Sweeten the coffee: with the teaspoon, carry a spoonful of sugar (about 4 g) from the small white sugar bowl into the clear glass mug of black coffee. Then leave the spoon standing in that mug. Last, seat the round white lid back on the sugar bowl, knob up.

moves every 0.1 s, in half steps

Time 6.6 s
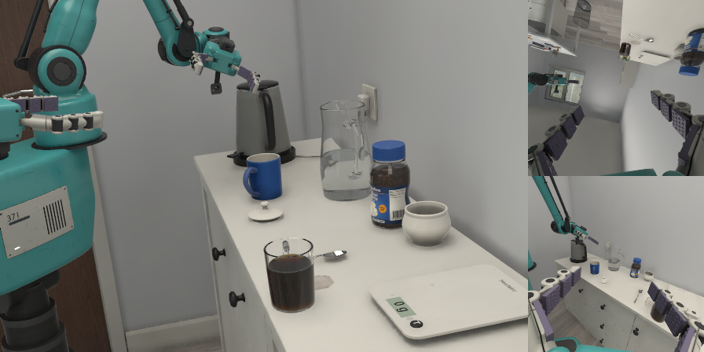C517 R429545496568513572571512431116e355465508 L480554605514522403588543522116e421464641

R498498501 L498496501
L498498499505502496500
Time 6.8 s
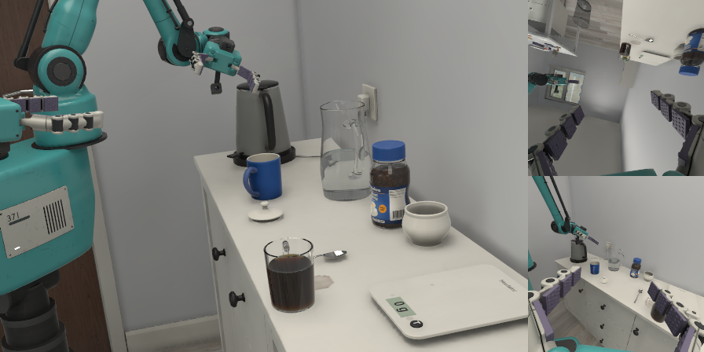C517 R429545496568513572571512431116e355465508 L480554605513522403588543522116e421464641

L499498496512506492500
L501502489521512486500
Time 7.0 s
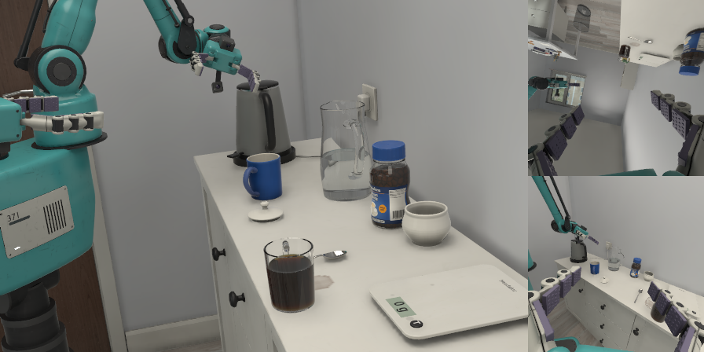C517 R429545496568513572571512431116e355465508 L480554604512526404589539522116e420463640

L503506481528516480500
L505510474531518477500
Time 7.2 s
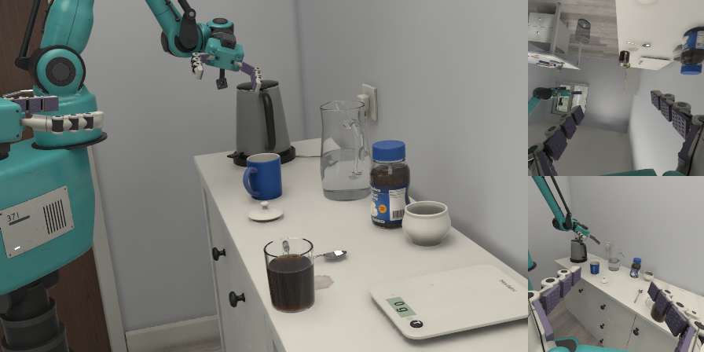C517 R429545496568513572571512431116e355465508 L481555602509534406593531520116e417461637

L508512467533518476500
L508514462535518476500
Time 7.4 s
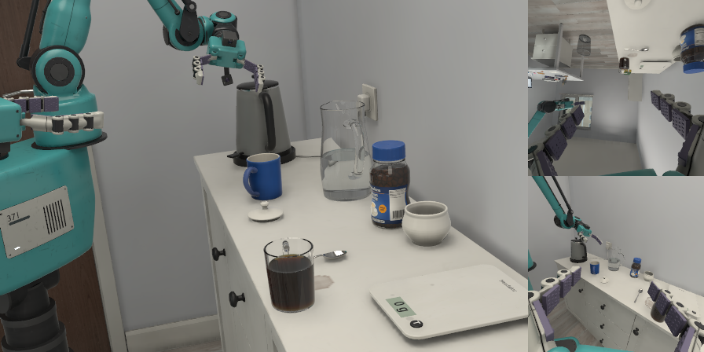C517 R429545496568513572571512431116e355465508 L481556599506543410596522517116e415460634

L507518459535518476500
L509518456535518476500
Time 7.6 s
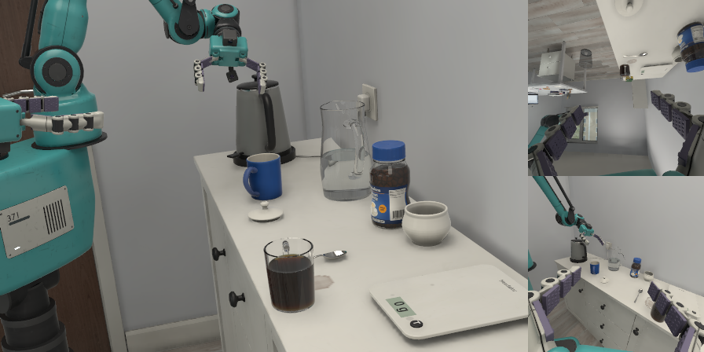C517 R429545496568513572571512431116e355465508 L482558596505550413598515514116e411458630

L511520456535518476496
L511520456535518476500
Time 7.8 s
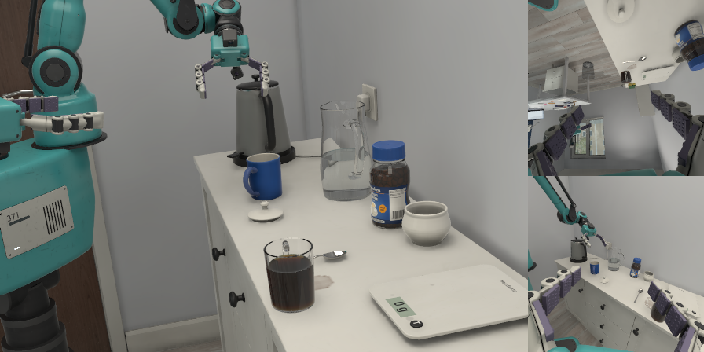C517 R429545496568513572571512431116e355465508 L483561591504560420600504508116e408457627

L510522454535518476489
L512522451533518476500
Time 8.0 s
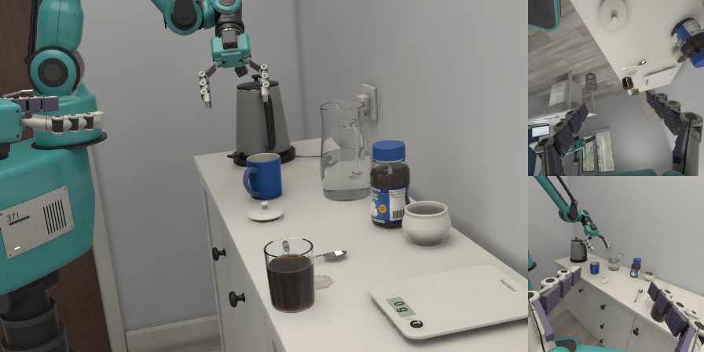C517 R429545496568513572571512431116e355465508 L484563587504568427600496502105e406456625

L511522449532518475493
L511522449532518475500
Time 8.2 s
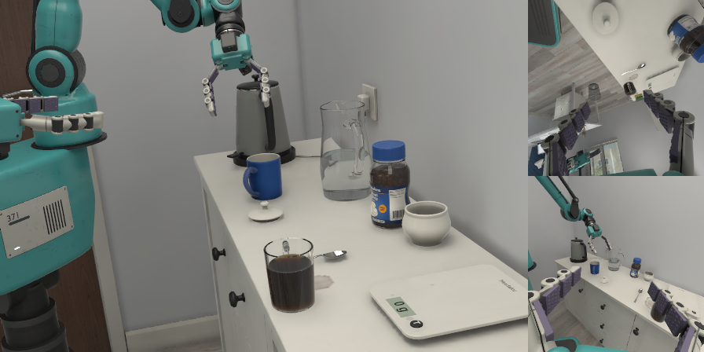C517 R429545496568513572571512431116e355465508 L486565582506575434599489496098e404455622

L511522449534518474493
L511524449535518476500
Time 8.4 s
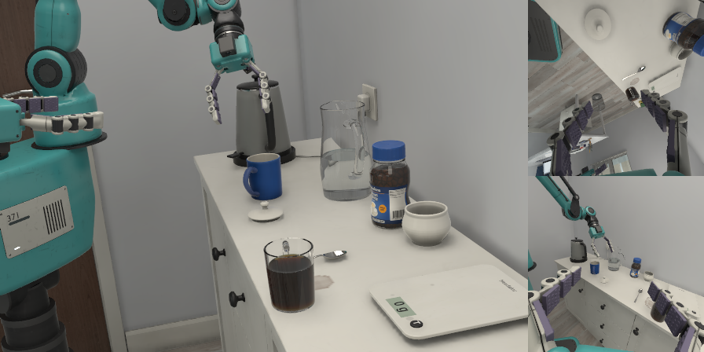C517 R429545496568513572571512431116e355465508 L487568577508581442598482488090e402455620

L512524447535518476493
L512526447533518476500
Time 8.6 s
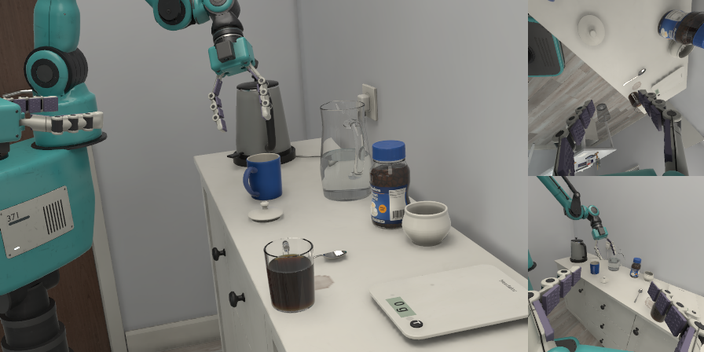C517 R429545496568513572571512431116e355465508 L488570572511586451595476480083e401455619

L512526447532518475493
L512526447532518475500
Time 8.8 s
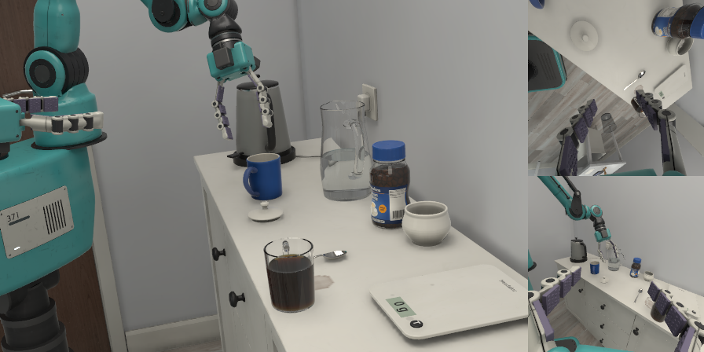C517 R429545496568513572571512431116e355465508 L489572569514589457593473474075e401455617

L512524447533518476493
L512524445533518476500
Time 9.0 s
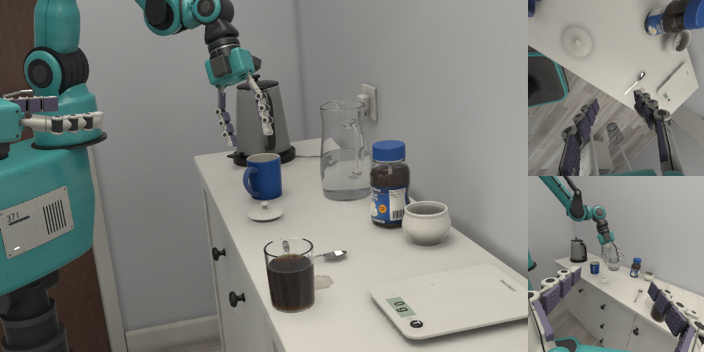C517 R429545496568513572571512431116e355464508 L490576562520592468588468464068e402455614

L512526445533518476493
L512526445535518476500
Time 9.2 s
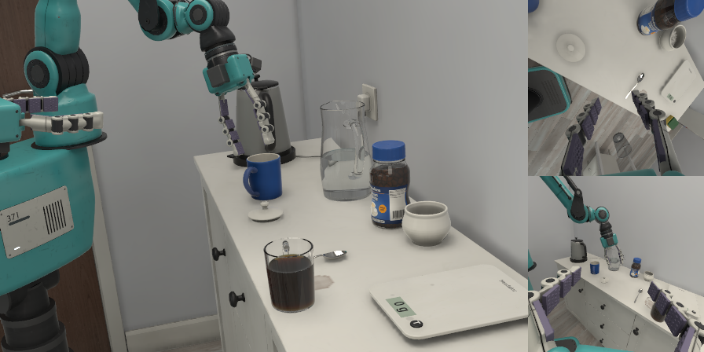C517 R429545496568513572571512431116e355464508 L491578557526594476583466455060e404456611

L511526447535518476494
L511526447533518476500
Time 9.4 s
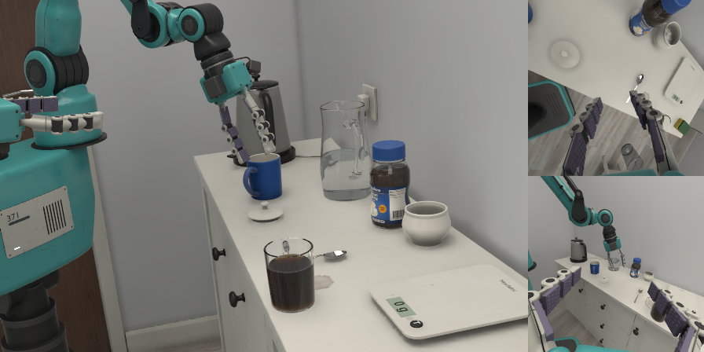C517 R429545496568513572571512431116e355464508 L492580553530594483579465449054e407458606

L511528447533520476493
L512528447533520476500
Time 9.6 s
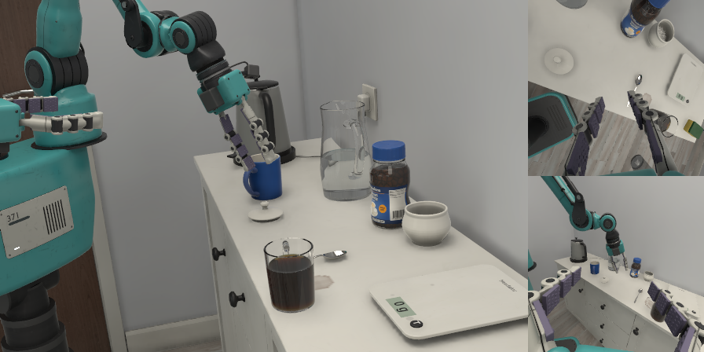C517 R429545496568513572571512431116e355464508 L493583548537593490573465441046e409459601

L512528447533520476493
L511528447533518476500
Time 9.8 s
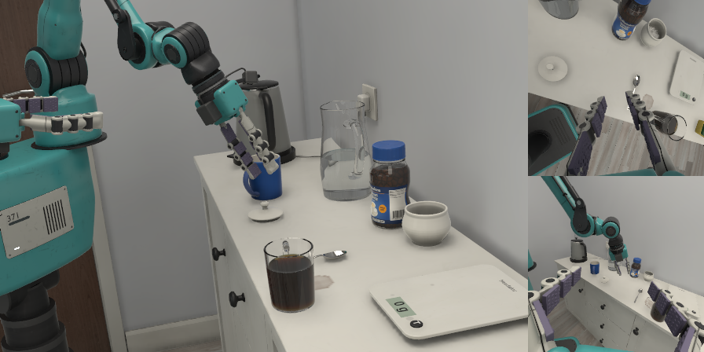C517 R429545496568513572571512431116e355464508 L495587542545589499564467431039e412462595

L511526449535518476493
L511526449535518476500
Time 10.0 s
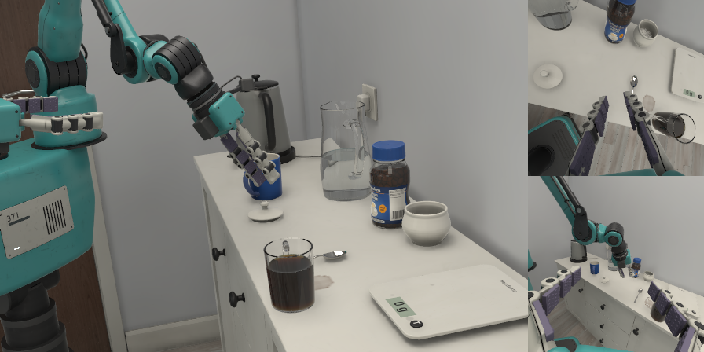C517 R429545496568513572571512431116e355464508 L496589537552585506558470424032e414466588

R499496502 L511526449535518476497
L510526452533520476500
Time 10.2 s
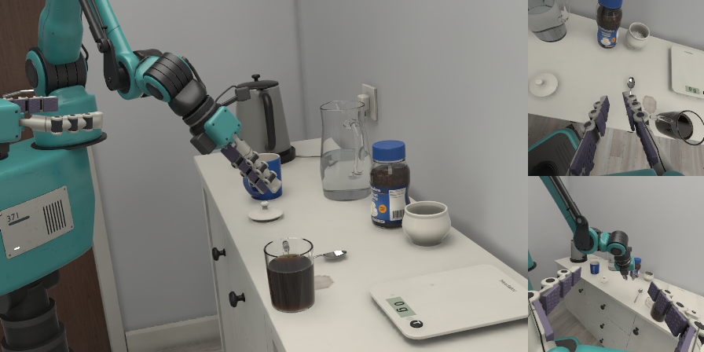C517 R429545496568513572571512431116e355464508 L497592532559580512551474418028e416470581

L510526454533520476500
L509526456533520476500
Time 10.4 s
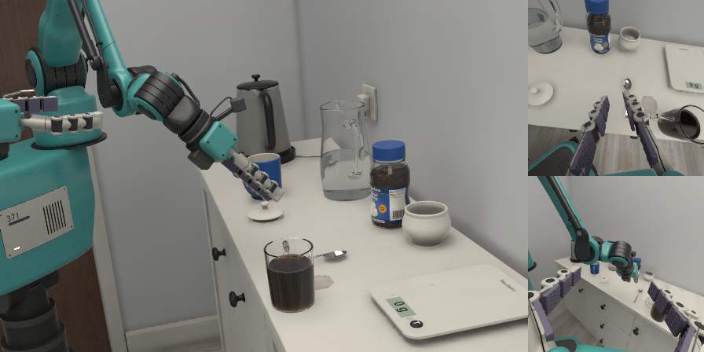C517 R429545495568513572571512431116e355464508 L498595528566574516544480412028e417475574

L509526456533518476500
L510524460535518476500
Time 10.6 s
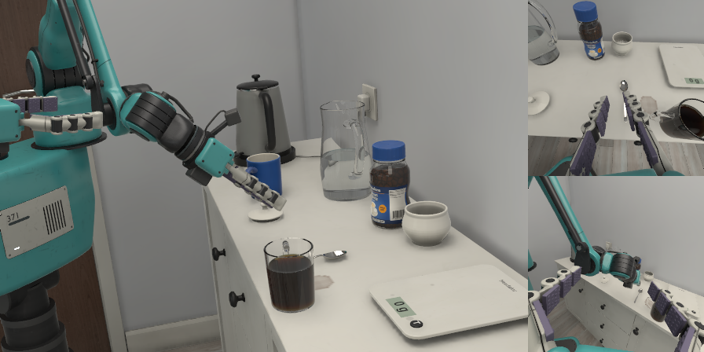C517 R429545495568513572571512431116e355464508 L498597524572567519537486408028e418480568

L509520464535518476500
L507516471530516479500
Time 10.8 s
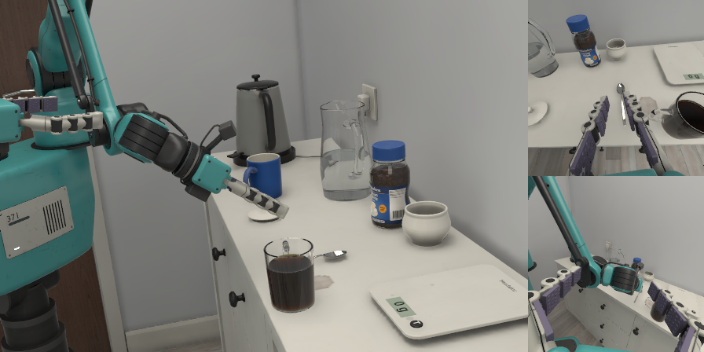C517 R429545495568513572571512431116e355464508 L499599521578559522531494405028e419487561

L502512479522512484500
L501506489516508489500
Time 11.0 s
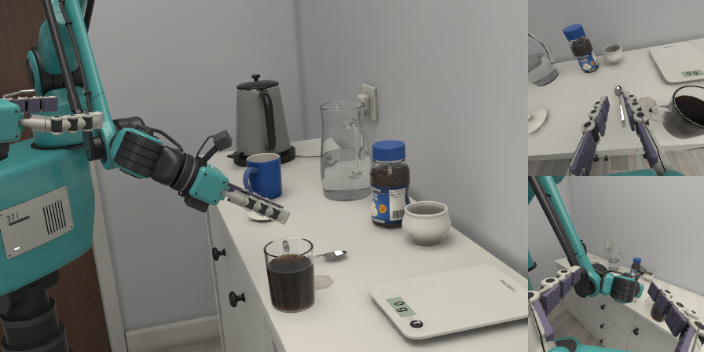C517 R429545495568513572571512431116e355464508 L499600519581554522528497404028e419491558

hold
hold
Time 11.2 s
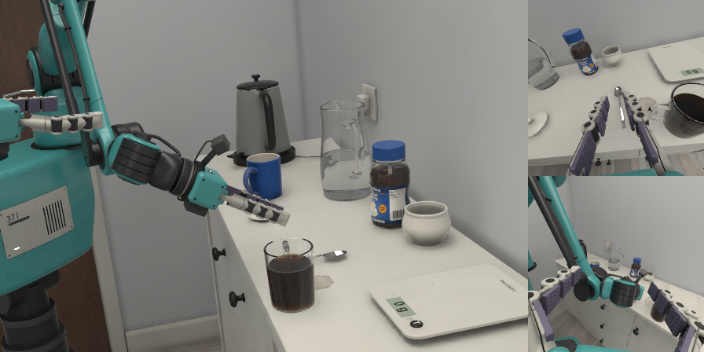C517 R429545495568513572571512431116e355464508 L499601518583551523526500404028e418493556

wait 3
L501496504
L501494504
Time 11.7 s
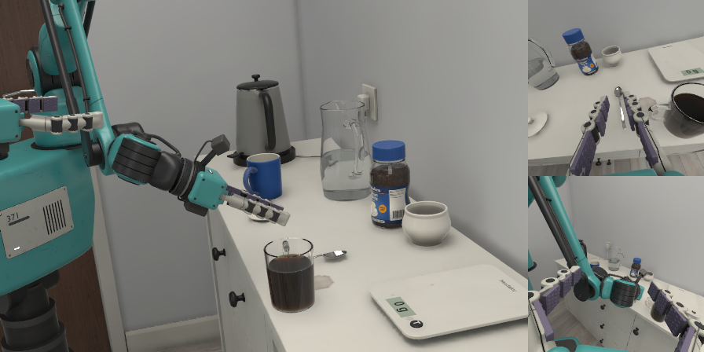C517 R429545495568513572571512431116e355464508 L500601518583551523526500404028e418493556

hold
hold
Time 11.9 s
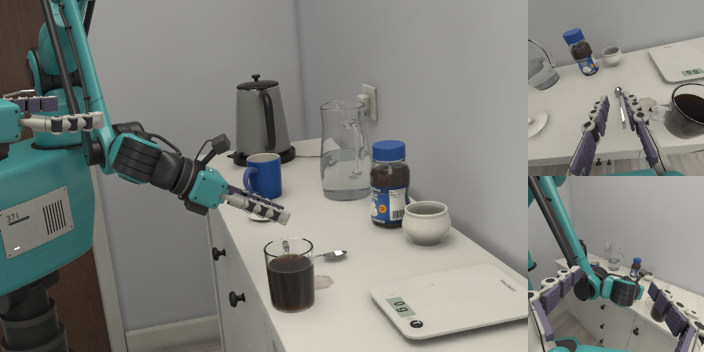C517 R429545496568513572571512431116e355464508 L500600518583552523526500404028e418493556

hold
R499498502 L499498502
R499508502e503514497 L499508502e502514499
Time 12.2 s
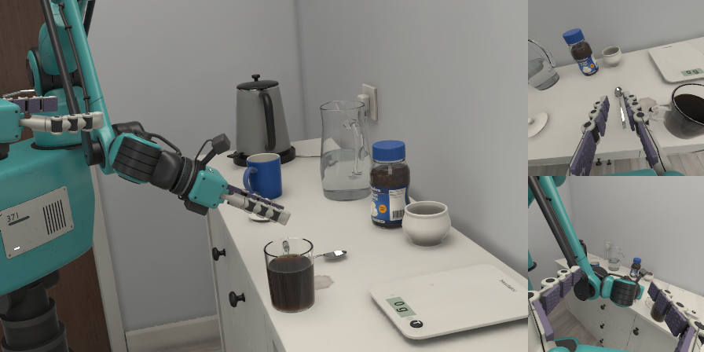C517 R429545495568513572571512431116e355464508 L500600518583552523526500404028e418493556

R499524502e501530498 L499524502e502530499
R499544502e505546495 L501544502e503548497
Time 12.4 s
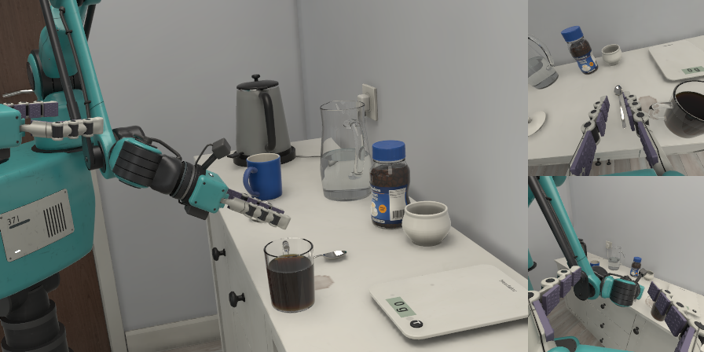C517 R429548495568513572571512431116e355466508 L500604518583552523526500404028e419495556

R499552502e508554490 L501554502e505556495
R499552504e506554492 L501552502e503556497
